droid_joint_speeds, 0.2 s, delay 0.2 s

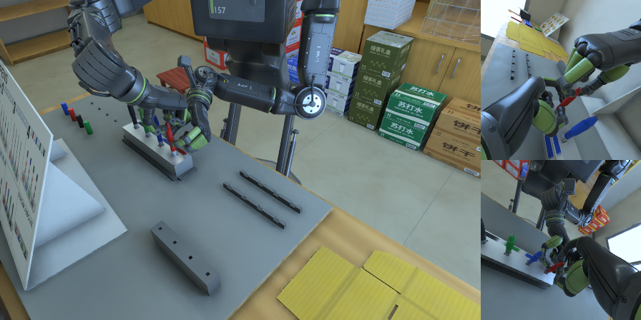R joints 84 9 -85 52 119 -101 -105, 487 -30 944, -1 0 -100, -87 49 1, 1, tips 18 35 106, 22 57 108, 7 45 62, -10 43 56, -22 42 51. L joints 25 5 -65 105 -44 -89 146, 492 -33 897, 81 -45 -39, -48 -88 1, 0, tips 18 -35 106, 27 -55 108, 6 -43 67, -10 -40 60, -21 -40 54. Torso joints 411. Base. Camera 981 315 1361, -71 -26 -66, -32 95 -3

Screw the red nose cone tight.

[-0.02, -0.12, 0.03, -0.33, 0.06, -0.16, -0.15, 1.00, 0.000, 0.000, 0.000, 0.000, 0.000, 0.000, 0.000, 0.000, 0.000, 0.000, 0.000, 0.000, 0.000, 0.000, 0.000, 0.01, -0.01, 0.01, -0.03, 0.00, 0.02, 0.01, 1.00, 0.005, -0.002, 0.000, 0.005, 0.005, -0.001, 0.000, -0.003, -0.005, 0.000, -0.003, -0.005, -0.001, -0.003, -0.005, 0.000, 0.000, 0.000, 0.00]
